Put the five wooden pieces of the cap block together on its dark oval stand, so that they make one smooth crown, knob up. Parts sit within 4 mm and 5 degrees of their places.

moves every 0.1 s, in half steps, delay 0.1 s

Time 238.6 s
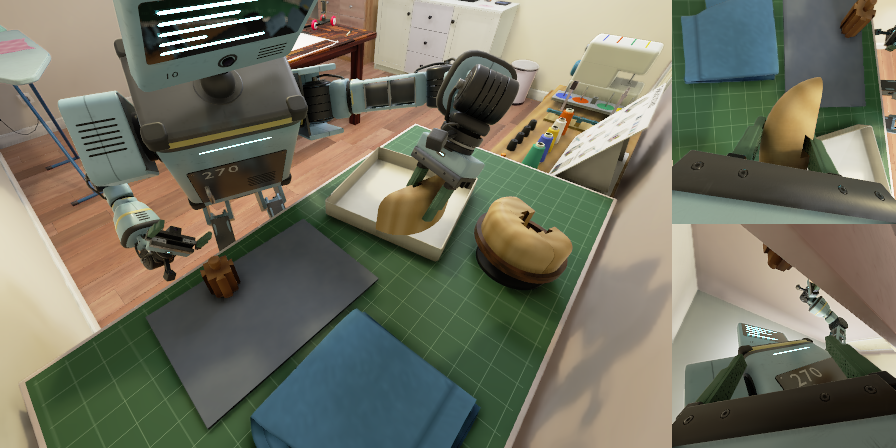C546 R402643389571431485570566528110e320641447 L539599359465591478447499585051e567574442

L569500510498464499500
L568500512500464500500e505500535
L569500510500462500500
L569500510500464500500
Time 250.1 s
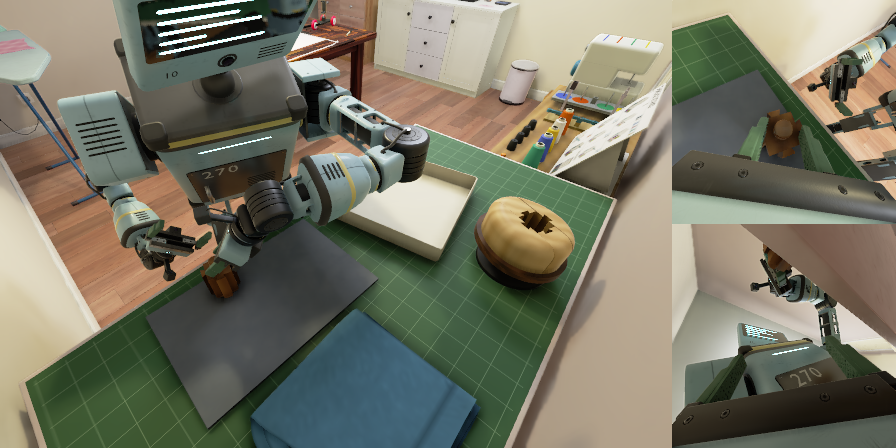C546 R402643389571431485570566528110e320641447 L434630351434575502502499600044e535590392

L500498500500500500460
L500498500500502500460
L500500500500500500465
L500502500500500500500
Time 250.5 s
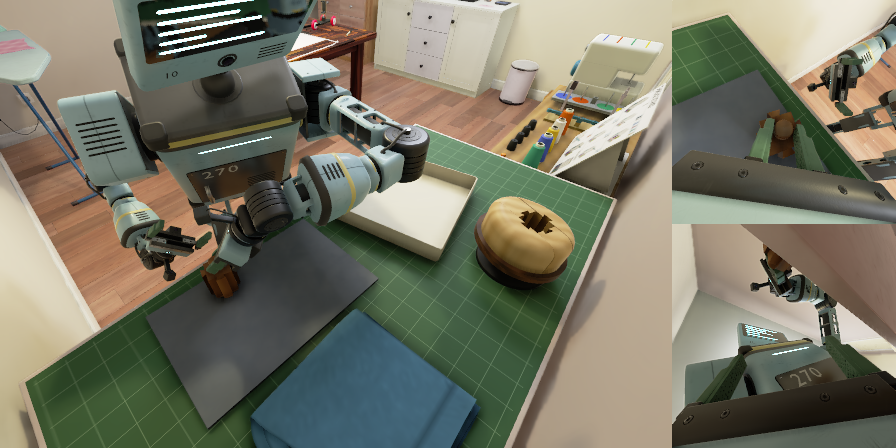C546 R402643389571431485570566528110e320641447 L434630351434575502502500600023e535590392

hold
hold
L500484500
L504466501
L524446502498496499500e519462515
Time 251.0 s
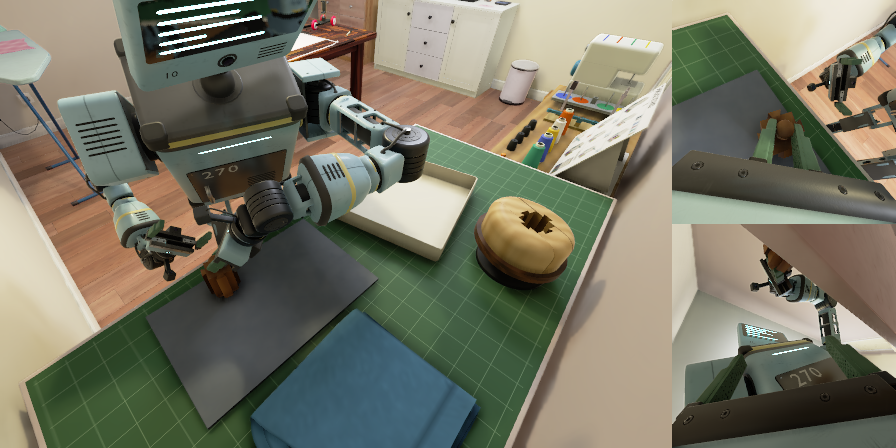C546 R402643389571431485570566528110e320641447 L434629351434575502502499600022e535589392

L550438505500492500500
L575444507500488500500
L590458506500482500500
L599472508502476501500
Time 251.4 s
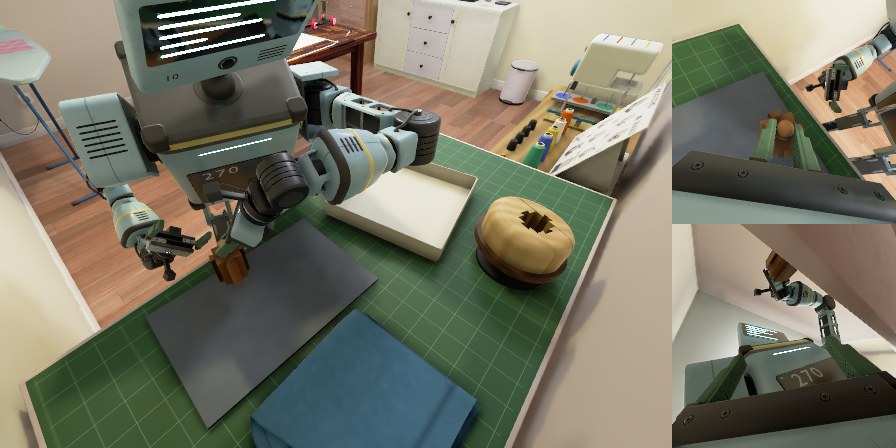C546 R402643389571431485570566528110e320642447 L447616352435576497495500600022e546581402

L600480510502474501500
L599482508500474500500e559492579
L600482507500474500500e553490584
L602482508500474500500e544496579
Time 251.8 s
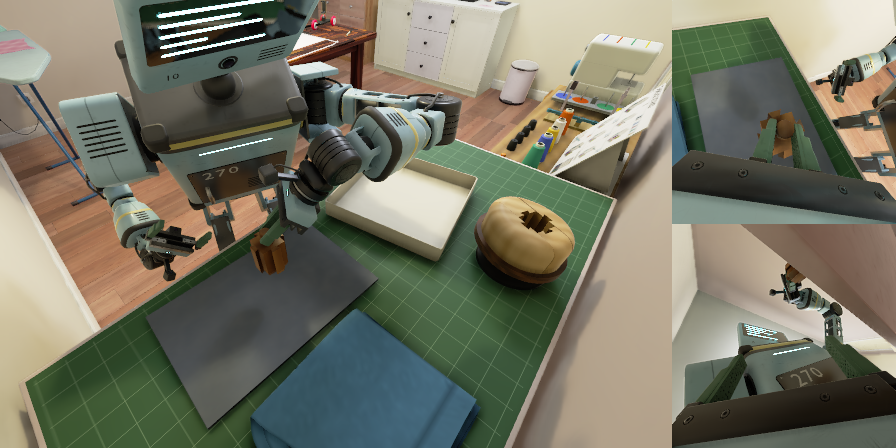C546 R402643389571431485570566528110e320642447 L469611354436575484475500597022e559580420

L600482510500474500500e538498580
L600480507500474500500
L600484507500474500500
L602484508500474500500
